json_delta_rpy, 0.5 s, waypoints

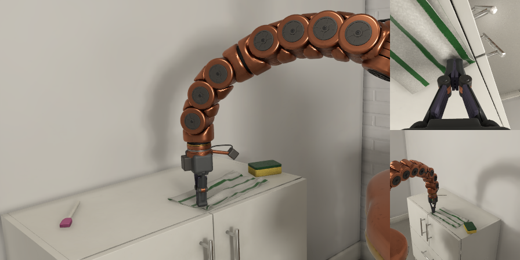R 203 617 21, 0 0 -100, -93 -37 0, 0. Camera -960 518 449, 98 9 -20, 8 -100 -5

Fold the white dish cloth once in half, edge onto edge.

{"arm": {"position": {"x": -22.0, "y": -6.7, "z": -6.6}, "rotation": {"roll": 0.0, "pitch": 0.2, "yaw": 2.1}}}
